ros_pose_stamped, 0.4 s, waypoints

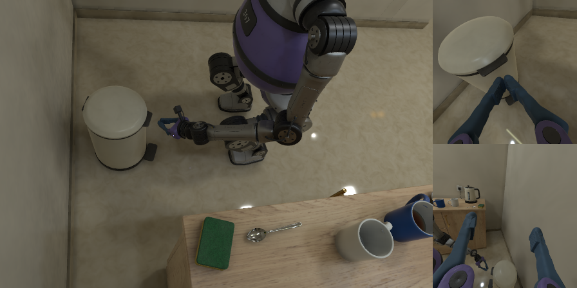R 475 -177 1130, 27 96 -7, 95 -28 -17, 100. L 441 143 364, 59 -58 -57, -70 -71 0, 0. Camera 560 788 1492, -25 -41 -87, -96 17 20
right_pose: {position: {x: 0.4747, y: -0.1768, z: 1.1301}, orientation: {x: -0.619, y: -0.390, z: -0.508, w: 0.455}}
right_gripper: {position: 0.1000}
left_pose: {position: {x: 0.4411, y: 0.1434, z: 0.3642}, orientation: {x: 0.820, y: -0.335, z: 0.429, w: 0.176}}
left_gripper: {position: 0.0000}

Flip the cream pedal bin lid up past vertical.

right_pose: {position: {x: 0.4746, y: -0.1768, z: 1.1301}, orientation: {x: -0.618, y: -0.390, z: -0.508, w: 0.455}}
left_pose: {position: {x: 0.4454, y: 0.1418, z: 0.3535}, orientation: {x: 0.819, y: -0.338, z: 0.428, w: 0.177}}
